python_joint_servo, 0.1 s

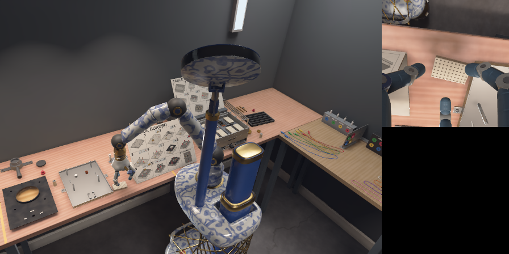R joints -49 32 19 98 -13 53 6, 276 427 66, 0 -1 -100, 39 92 -1, 64, tips 0 -41 146, 34 20 147, -34 20 147. Torso joints 511. Base. Camera -814 814 1202, 66 -49 -57, -55 -83 8
arm.servo_j([-0.849, 0.563, 0.339, 1.704, -0.226, 0.918, 0.108])
arm.gripper.move(0.064)
arm.move_thumb(0.000, -0.041, 0.146)
arm.move_index(0.034, 0.020, 0.147)
arm.move_middle(-0.034, 0.020, 0.147)
torso.move(0.511)
base.move(0.000, 0.000, 0.000)

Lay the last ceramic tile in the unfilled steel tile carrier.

arm.servo_j([-0.863, 0.617, 0.321, 1.735, -0.250, 0.832, 0.129])
arm.gripper.move(0.065)
arm.move_thumb(0.000, -0.040, 0.146)
arm.move_index(0.035, 0.020, 0.147)
arm.move_middle(-0.035, 0.020, 0.147)
